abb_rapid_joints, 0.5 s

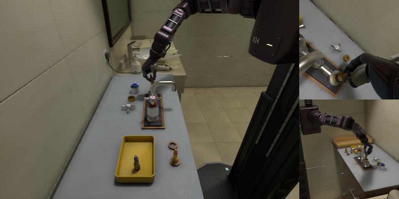R joints 94 65 -124 113 -127 51 -109, 446 -274 961, -23 3 -97, 97 -11 -23, 7, tips 12 27 104, 20 46 105, 5 47 106, -9 34 51, -18 34 46. Torso joints 782. Base. Camera 504 477 1321, -5 -84 -54, -100 8 -3
MoveAbsJ [93.7,65.3,-123.7,112.6,-126.8,50.7,-109.1], vmax, fine, tool0;
g_MoveTo 7.4;
Set_thumb [12.5,26.6,104.5];
Set_index [20.2,46.4,105.3];
Set_middle [5.4,46.8,106.0];
Set_ring [-8.8,34.4,51.3];
Set_little [-18.3,33.8,46.4];
Set_torso [781.8];
Set_base [0.0,0.0,0.0];

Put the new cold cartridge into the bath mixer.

MoveAbsJ [93.0,65.0,-123.7,112.0,-127.6,50.0,-108.8], vmax, fine, tool0;
g_MoveTo 0.0;
Set_thumb [12.4,32.6,103.1];
Set_index [19.6,44.3,104.5];
Set_middle [4.9,43.3,104.1];
Set_ring [-8.9,34.6,51.2];
Set_little [-18.0,33.8,46.4];
